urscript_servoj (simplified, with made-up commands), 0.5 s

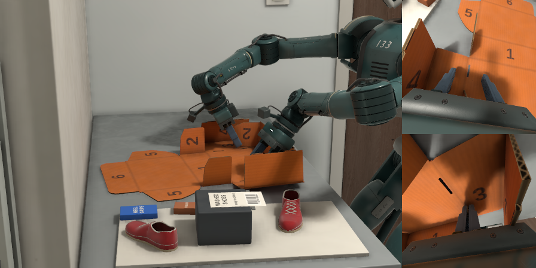R joints 87 20 -100 63 -68 98 -135, 477 -124 23, -46 3 -89, -4 -100 -1, 3. L joints 87 40 -104 120 -139 77 -84, 488 137 36, 61 4 -79, 9 -100 2, 60. Torso joints 331. Base. Camera 846 1620 600, -14 -94 -30, -99 15 -1
right: servoj([1.5107, 0.3481, -1.7470, 1.1004, -1.1846, 1.7099, -2.3594])
right: rq_move(248)
left: servoj([1.5250, 0.6994, -1.8236, 2.0962, -2.4209, 1.3454, -1.4671])
left: rq_move(116)
set_torso([0.331])
set_base([0.000, 0.000, 0.0000])

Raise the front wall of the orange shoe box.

right: servoj([1.5016, 0.3333, -1.7527, 1.0844, -1.1842, 1.7324, -2.4037])
right: rq_move(211)
left: servoj([1.5248, 0.6966, -1.8371, 1.9758, -2.4222, 1.1899, -1.6184])
set_torso([0.330])
set_base([0.000, 0.000, -0.0001])
